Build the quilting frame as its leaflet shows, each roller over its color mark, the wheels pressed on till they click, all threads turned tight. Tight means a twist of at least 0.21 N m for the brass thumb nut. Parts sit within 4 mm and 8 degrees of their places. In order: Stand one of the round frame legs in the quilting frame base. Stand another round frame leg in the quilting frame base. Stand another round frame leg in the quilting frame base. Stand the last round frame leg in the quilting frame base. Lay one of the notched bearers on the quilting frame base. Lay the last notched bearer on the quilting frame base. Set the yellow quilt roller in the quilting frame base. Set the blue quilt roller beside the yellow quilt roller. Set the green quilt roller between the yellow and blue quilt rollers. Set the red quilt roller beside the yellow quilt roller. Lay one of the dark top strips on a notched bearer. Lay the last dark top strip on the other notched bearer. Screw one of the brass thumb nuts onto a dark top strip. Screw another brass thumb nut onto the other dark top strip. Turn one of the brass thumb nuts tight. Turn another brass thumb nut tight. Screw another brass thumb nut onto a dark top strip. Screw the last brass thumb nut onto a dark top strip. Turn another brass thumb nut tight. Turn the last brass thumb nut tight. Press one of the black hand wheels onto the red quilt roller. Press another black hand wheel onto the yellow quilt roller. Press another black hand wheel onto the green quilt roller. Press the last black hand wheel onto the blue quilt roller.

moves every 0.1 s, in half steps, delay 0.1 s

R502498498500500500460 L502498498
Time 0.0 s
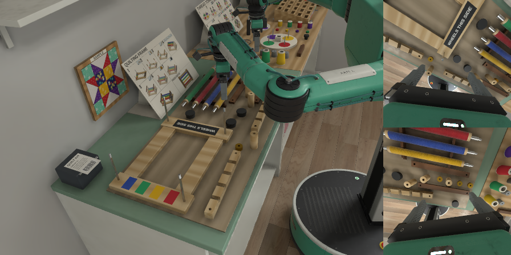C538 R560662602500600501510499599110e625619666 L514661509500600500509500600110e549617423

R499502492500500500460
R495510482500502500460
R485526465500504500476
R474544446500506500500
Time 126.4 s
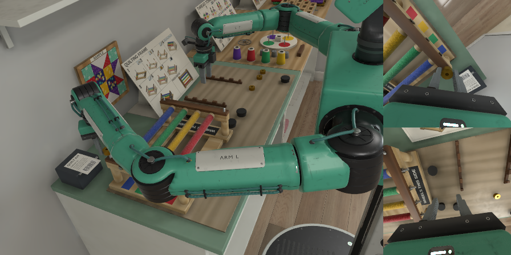C538 R499670550500600501545499589046e587624580 L412672448500600500403500475029e470626374

L498516522
L497522518
L501524508
L502524498
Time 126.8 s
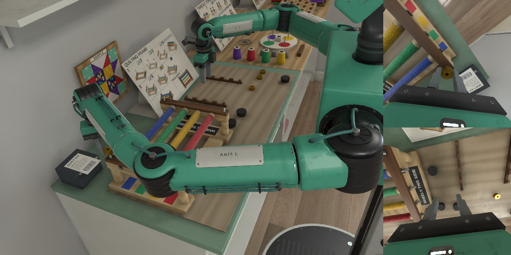C538 R499671550500600501545499589046e587624580 L412676452500600500403500475029e470628378

L502518496
L502520496
hold
hold
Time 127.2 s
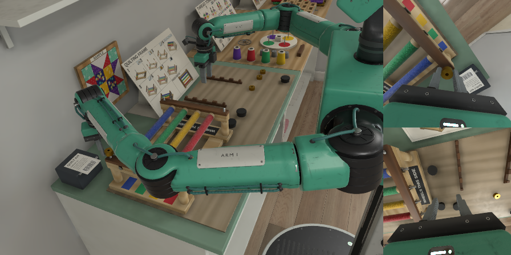C538 R500670550500600501545499589046e587624580 L412677452499600501403499475029e470629379

hold
L501512492
L499504490
L501504490
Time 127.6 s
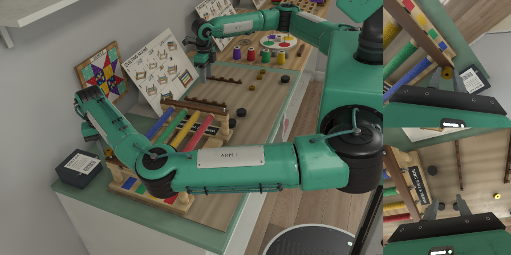C538 R499671550500600501545499589046e587624580 L412677452499600501403499475029e470629379

L505502492
L508496497
L508494499
L506494502
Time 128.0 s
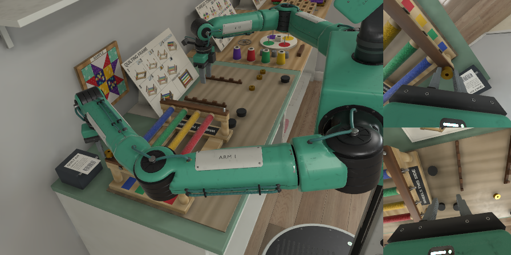C538 R499670550500600501545499589046e587624580 L412679451499600500403499475029e470630378

L504494504
L502494504
L498496502
L498496498
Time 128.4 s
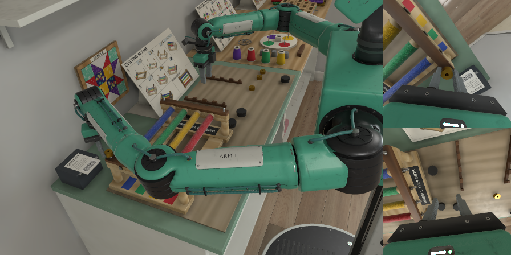C538 R499670550500600501545499589046e587624580 L412678452500600500403500475029e470629379

L498496496
L500496494
L501498492
L504504496
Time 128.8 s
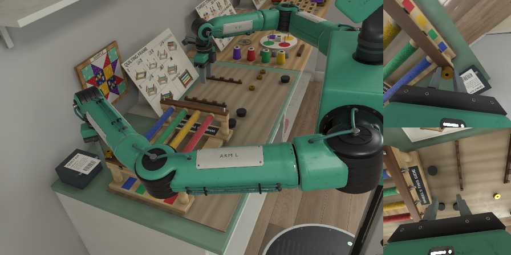C538 R499670550500600501545499589046e587624580 L411678451500600500403500475029e470629379

L504510500
L504508500
hold
hold
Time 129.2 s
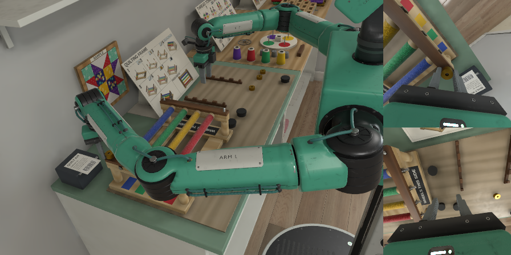C538 R499670550500600501545499589046e587624580 L412680451500600500403500475029e470630378

R513502509500506500503
R528506524500512500500
R550512548500516500500
R567516569500520500500
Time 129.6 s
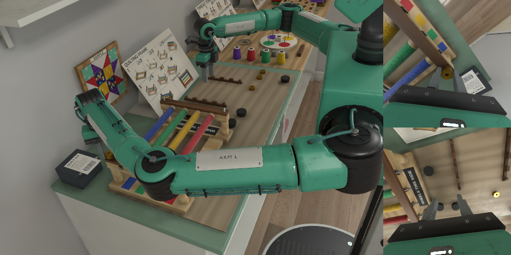C538 R503672554500600501550499586049e591624581 L412680451500600500403500475029e470630378

R581520584502522500500
R585522588502522502500
R587524588500522500500
R587522588500522500500
